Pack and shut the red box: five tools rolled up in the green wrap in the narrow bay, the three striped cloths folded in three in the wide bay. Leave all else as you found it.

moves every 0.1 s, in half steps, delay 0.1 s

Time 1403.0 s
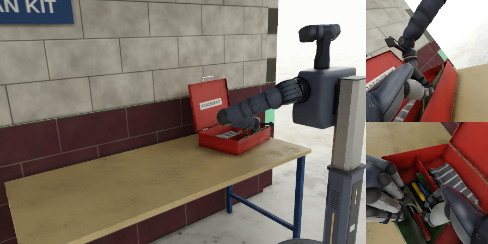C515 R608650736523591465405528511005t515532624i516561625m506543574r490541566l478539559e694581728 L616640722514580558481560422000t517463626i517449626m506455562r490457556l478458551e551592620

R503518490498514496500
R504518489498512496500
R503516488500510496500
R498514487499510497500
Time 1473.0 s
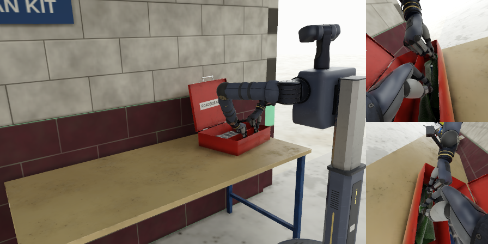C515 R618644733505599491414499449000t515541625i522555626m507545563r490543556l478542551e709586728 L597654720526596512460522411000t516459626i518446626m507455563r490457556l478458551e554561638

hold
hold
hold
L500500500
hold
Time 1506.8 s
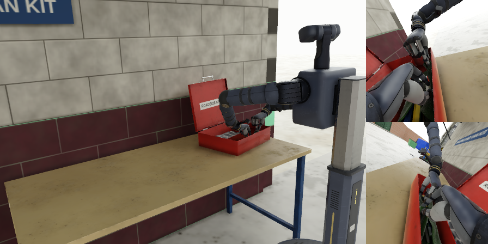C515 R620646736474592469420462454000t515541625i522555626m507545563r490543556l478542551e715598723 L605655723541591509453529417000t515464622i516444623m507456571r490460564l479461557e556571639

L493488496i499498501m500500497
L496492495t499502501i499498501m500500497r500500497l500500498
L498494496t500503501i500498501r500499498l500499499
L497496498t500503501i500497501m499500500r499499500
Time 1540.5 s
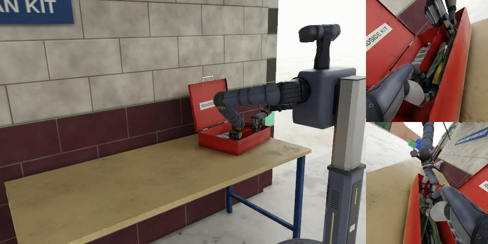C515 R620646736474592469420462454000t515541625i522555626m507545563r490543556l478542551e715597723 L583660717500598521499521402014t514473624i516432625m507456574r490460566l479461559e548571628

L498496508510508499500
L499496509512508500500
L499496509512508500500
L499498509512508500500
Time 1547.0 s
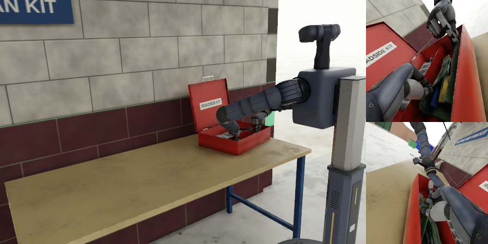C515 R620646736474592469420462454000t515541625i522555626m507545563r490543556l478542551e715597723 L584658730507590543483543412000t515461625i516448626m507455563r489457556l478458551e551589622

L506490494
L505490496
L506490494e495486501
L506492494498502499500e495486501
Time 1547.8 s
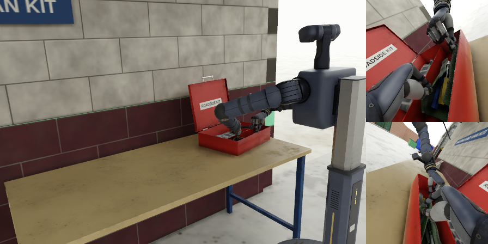C515 R620646736474592469420462454000t515541625i522555626m507545563r490543556l478542551e715597723 L587655727508590542483543411000t515462625i516448626m507455563r489457556l478458551e549584621

L506490494
L506490494499502502500
L506492494
L507492492498502499500
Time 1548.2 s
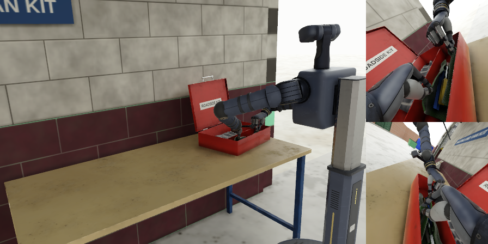C515 R620646736474592469420462454000t515541625i522555626m507545563r490543556l478542551e715597723 L588653726508590542481543411000t515462625i516448626m507455563r489457556l478458551e548582621

L506492494498502499500
L506490494
L509492493
L507492492499502502500
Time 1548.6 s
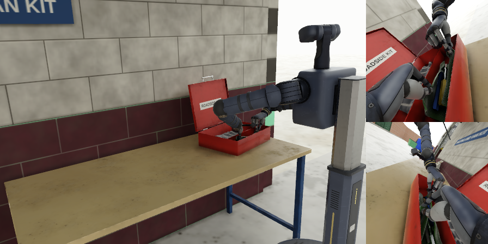C515 R620646736474592469420462454000t515541625i522555626m507545563r490543556l478542551e715597723 L589651725509591541480542411000t515462625i516448626m507455563r489457556l478458551e547580621

L506492494
L506490494
L507492492
L507490492498502499500
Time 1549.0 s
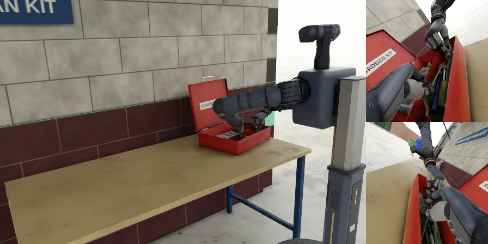C515 R620646736474592469420462454000t515541625i522555626m507545563r490543556l478542551e715597723 L591650724509591540479541411000t515462625i516448626m507455563r489457556l478458551e546578621

L509490493
L508492495
L505496496
hold
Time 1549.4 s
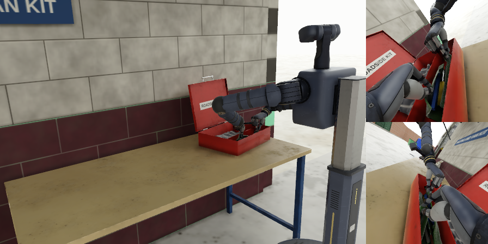C515 R620646736474592469420462454000t515541625i522555626m507545563r490543556l478542551e715597723 L592648722509591540479541411000t515461625i516448626m507455563r489457556l478458551e546576621

hold
hold
L501498498
L500496496500502500500
L502494492
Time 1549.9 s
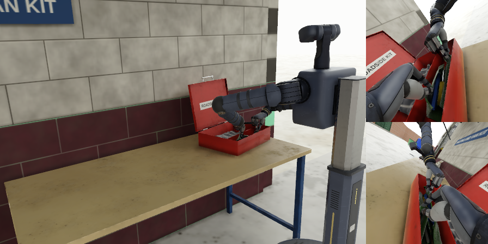C515 R620646736474592469420462454000t515541625i522555626m507545563r490543556l478542551e715597723 L592648722509591540479541411000t515461625i516447626m507455563r489457556l478458551e546576621

L502494492
L501496491500502500500
L501496491
L501496491
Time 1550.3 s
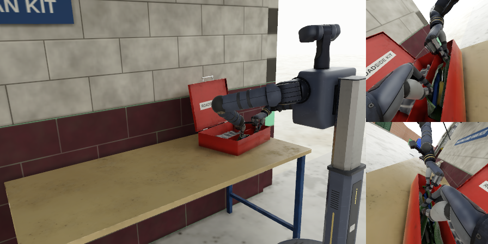C515 R620646736474592469420462454000t515541625i522555626m507545563r490543556l478542551e715597723 L592647721510591539478541411000t515461625i516447626m507455563r489457556l478458551e545575620

L502494492
L502494492500502500500
L502496492
L502496492500502500500
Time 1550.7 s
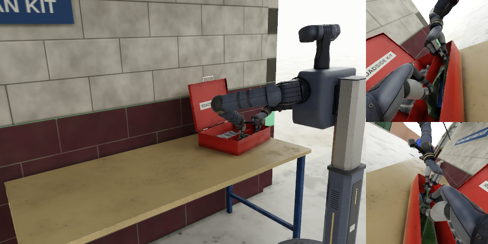C515 R620646736474592469420462454000t515541625i522555626m507545563r490543556l478542551e715597723 L593646719510591539477541412000t515461625i516448626m507455563r489457556l478458551e544574619

L501496494
L500496496
L500498496
hold
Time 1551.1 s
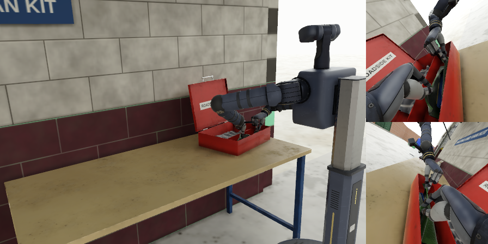C515 R620646736474592469420462454000t515541625i522555626m507545563r490543556l478542551e715597723 L593646718511591539476541412000t515461625i516448626m507455563r489457556l478458551e544574618

hold
L501498498
hold
hold
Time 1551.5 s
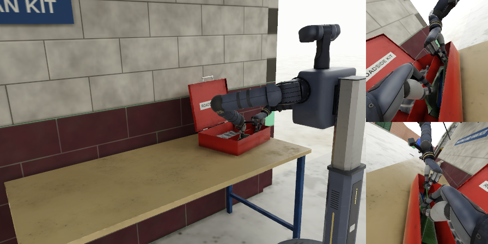C515 R620646736474592469420462454000t515541625i522555626m507545563r490543556l478542551e715597723 L593645718511591539476541412000t515461625i516448626m507455563r489457556l478458551e544574618

L501498498500502500500
L502496497498504499500
L502494497498504496500
L502492497496504495500
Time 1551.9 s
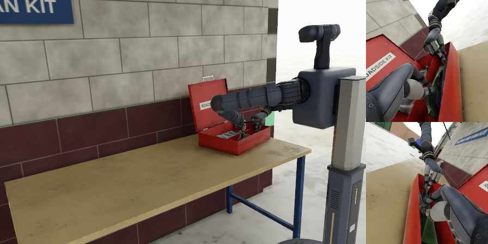C515 R620646736474592469420462454000t515541625i522555626m507545563r490543556l478542551e715597723 L593645717512592539475540412000t515461625i516448626m507455563r489457556l478458551e544573618

L503492495496504495500
L504494493496506495500
L504496493496506495500
L502494497496504495500
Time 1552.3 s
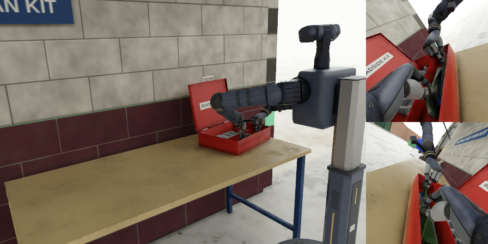C515 R620646736474592469420462454000t515541625i522555626m507545563r490543556l478542551e715597723 L594644716516592535473539412000t515461625i516447626m507455563r489457556l478458551e543571618

L505494496496504495500
L503492495495506497500
L503492495495506497500
L503494495496506495500
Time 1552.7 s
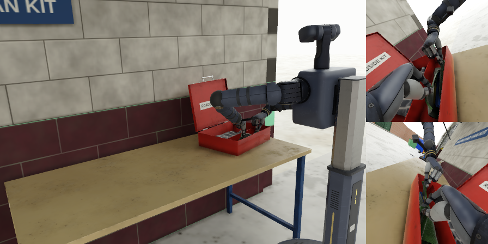C515 R620646736474592469420462454000t515541625i522555626m507545563r490543556l478542551e715597723 L595643716520593532471536411000t515461625i516447626m507455563r489457556l478458551e543567619

L503496495496504495500
L503494495498504496500
hold
L502496497498502499500
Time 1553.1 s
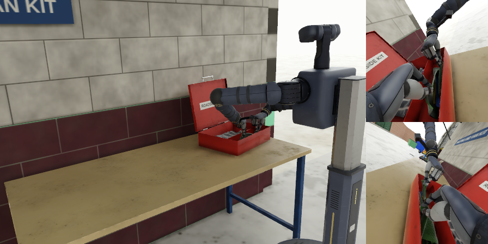C515 R620646736474592469420462454000t515541625i522555626m507545563r490543556l478542551e715597723 L595642715524593528469535411000t515461625i516447626m507455563r489457556l478458551e543565620

hold
L501498498
hold
hold
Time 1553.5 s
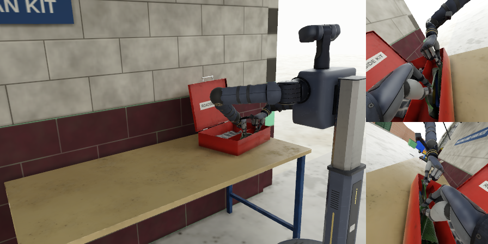C515 R620646736474592469420462454000t515541625i522555626m507545563r490543556l478542551e715597723 L596642714525593527469534411000t515461625i516447626m507455563r489457556l478458551e543565620

hold
hold
hold
hold
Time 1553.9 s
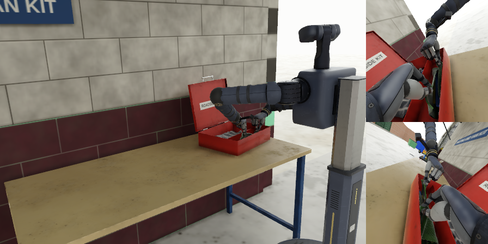C515 R620646736474592469420462454000t515541625i522555626m507545563r490543556l478542551e715597723 L596642714525593527469534411000t515461625i516447626m507455563r489457556l478458551e543565620

hold
hold
hold
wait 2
L501498498498500499500
